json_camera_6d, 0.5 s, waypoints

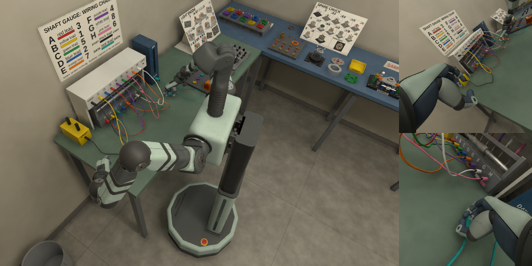R -198 -242 1754, -7 82 57, -100 -3 -8, 0, tips 15 30 91, 15 49 91, 5 36 62, -8 34 56. L -375 148 1124, 2 25 97, 38 90 -24, 13, tips 14 -21 90, 14 -58 91, 5 -36 63, -8 -34 56. Base. Camera 2106, 8 -61 -79
{"right": {"position": [-0.198, -0.242, 1.754], "rotation": [0.048, 0.570, -0.820, -0.997, -0.028, -0.078], "gripper": 0.000, "thumb": [0.015, 0.030, 0.091], "index": [0.015, 0.049, 0.091], "middle": [0.005, 0.036, 0.062], "ring": [-0.008, 0.034, 0.056]}, "left": {"position": [-0.375, 0.148, 1.124], "rotation": [0.926, -0.369, 0.075, 0.376, 0.896, -0.236], "gripper": 0.013, "thumb": [0.014, -0.021, 0.090], "index": [0.014, -0.058, 0.091], "middle": [0.005, -0.036, 0.063], "ring": [-0.008, -0.034, 0.056]}, "base": [0.000, 0.000, 0.000]}

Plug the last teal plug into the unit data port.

{"right": {"position": [-0.197, -0.248, 1.744], "rotation": [0.044, 0.568, -0.822, -0.997, -0.029, -0.074], "gripper": 0.015, "thumb": [0.014, 0.019, 0.091], "index": [0.013, 0.061, 0.091], "middle": [0.005, 0.037, 0.063], "ring": [-0.008, 0.034, 0.056]}, "left": {"position": [-0.375, 0.148, 1.124], "rotation": [0.926, -0.369, 0.075, 0.376, 0.896, -0.236], "gripper": 0.013, "thumb": [0.015, -0.021, 0.090], "index": [0.014, -0.058, 0.091], "middle": [0.005, -0.036, 0.062], "ring": [-0.008, -0.034, 0.055]}, "base": [0.000, 0.000, 0.000]}
